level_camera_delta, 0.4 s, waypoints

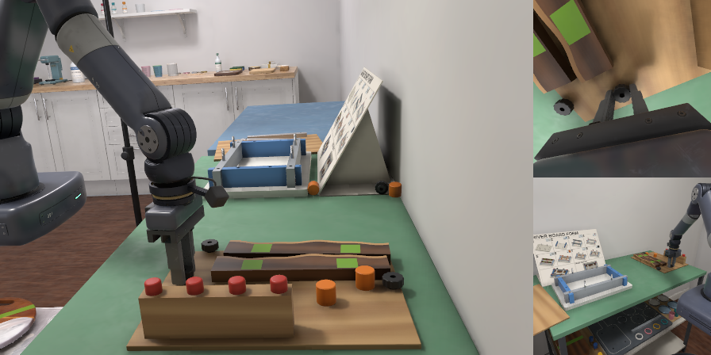R -157 354 702, 0 100 0, -25 0 -97, 29. Base. Camera 379, -2 28 96, 100 7 0

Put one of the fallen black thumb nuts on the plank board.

R500502500500500500472 B500500500
